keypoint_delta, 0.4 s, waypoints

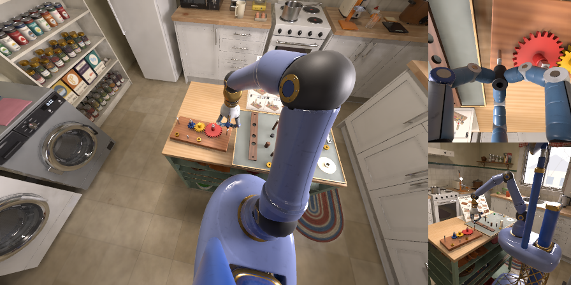R 72 588 443, 0 100 0, -76 0 65, 14, tips 0 -15 132, 14 7 132, -12 7 132. Base. Camera 712, 0 87 50, 100 0 0

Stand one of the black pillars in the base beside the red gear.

R501523501489501507510501489t500516488i478488479m522488479 B500500500
